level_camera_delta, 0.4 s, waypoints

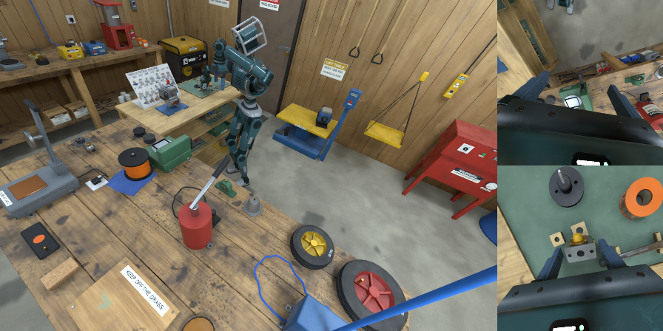R -355 974 2135, -24 95 23, 68 -1 74, 68. L -116 536 1240, -1 100 0, 42 0 -91, 110. Base. Camera 1887, 8 69 72, 99 -12 0

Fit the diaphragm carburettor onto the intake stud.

R500517500500500500500 L500500500 B500500500
